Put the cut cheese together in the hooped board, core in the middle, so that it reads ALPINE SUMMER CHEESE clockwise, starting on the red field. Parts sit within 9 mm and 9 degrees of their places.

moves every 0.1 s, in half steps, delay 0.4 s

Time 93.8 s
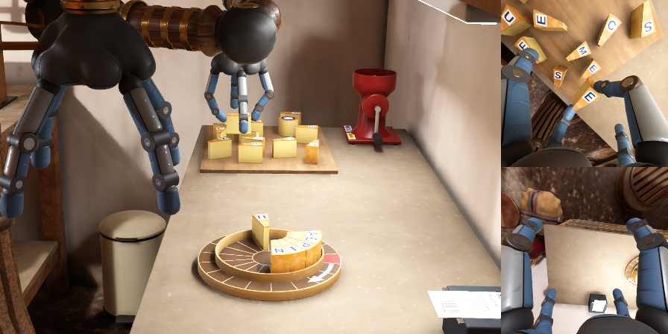C518 R458566443500600500565500576195t500390679i609500679m500609679r391500679e354511442 L496609677501600501600499502055t500538678i616500676m500463678r384500677e491545571

L510498370498544501500
L510500370497546499500
L510500370496546501500
L508498371498544501500e387500451
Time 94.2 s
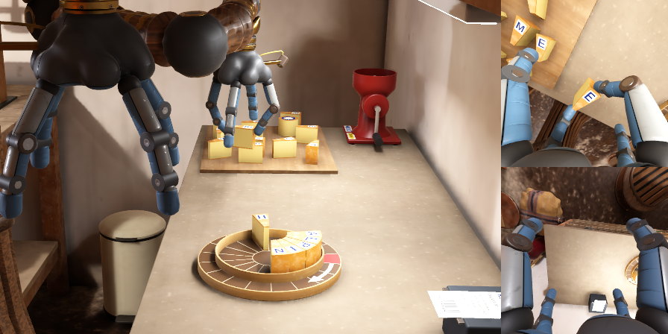C518 R458566443500600500565500576195t500390679i609500679m500609679r391500679e354512442 L498609648500600501595501467055t500538678i616500676m500463678r384500677e467546546

L511498372498544501500e391496458
L511500372498544501500e401498469
L511500372497544499500e408502476
L511498372497546499500e419500485
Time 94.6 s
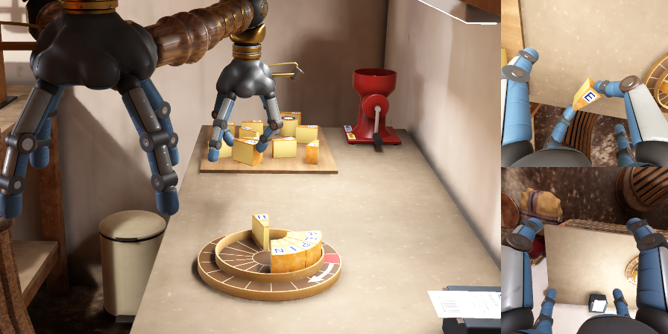C518 R458566442500600500565500576195t500390679i609500679m500609679r391500679e354512442 L500609615500600501575501434055t500538678i616500676m500463678r384500677e440547531

L509498373498546501500e429502488
L509498373496544501500e445498493
L509504375496544501500e456504495
L513500374497544499500e463500497
